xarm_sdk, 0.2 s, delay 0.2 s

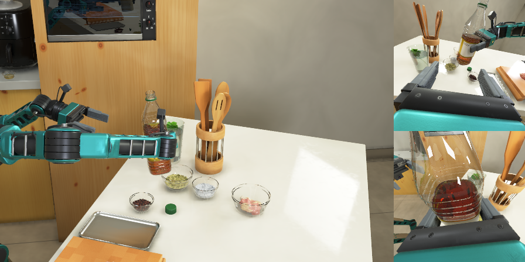R 434 -473 1112, 63 68 -37, 76 -64 13, 77. L 394 -261 1113, 34 -93 -17, -94 -34 0, 94. Camera -664 -1375 1877, 73 50 -46, 58 -82 3
right.set_servo_cartesian([434.2, -472.9, 1112.3, 161.1, -66.9, 67.4])
right.set_gripper_position(694)
left.set_servo_cartesian([393.8, -261.1, 1112.9, 179.3, -80.0, -69.3])
left.set_gripper_position(850)

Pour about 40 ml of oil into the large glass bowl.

right.set_servo_cartesian([434.7, -518.8, 1116.9, 152.5, -65.3, 59.4])
right.set_gripper_position(609)
left.set_servo_cartesian([393.5, -260.9, 1113.4, 179.4, -80.0, -69.4])
